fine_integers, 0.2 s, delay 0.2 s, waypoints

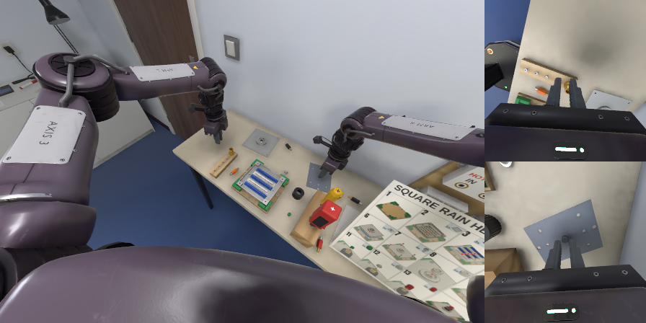R 547 -275 40, -1 0 -100, 87 -49 0, 14. L 593 190 121, 0 0 -100, 99 -17 0, 14. Base. Camera 130 11 635, 57 9 -81, 16 -99 0
54742,-27485,3953,-27117,-15829,89,1385,59335,18955,12128,23999,20239,-45,1386,0,0,0

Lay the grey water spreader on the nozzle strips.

54695,-27303,3955,-27121,-15817,70,2585,59319,18970,12099,23993,20232,-56,1386,5,70,7
